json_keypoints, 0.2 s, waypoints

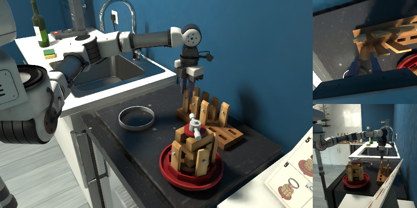R 790 3 115, 0 0 -100, -12 -99 0, 29. Base. Camera 175 -510 568, 56 63 -54, 75 -67 0
{"arm": {"points": [790.0, 3.1, 234.9, 792.6, 27.6, 115.0, 787.0, -20.9, 114.9]}, "base": [0.0, 0.0, 0.000]}

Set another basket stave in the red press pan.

{"arm": {"points": [790.0, 3.0, 257.9, 792.0, 22.1, 138.0, 787.6, -15.5, 137.9]}, "base": [0.2, -0.6, 0.000]}
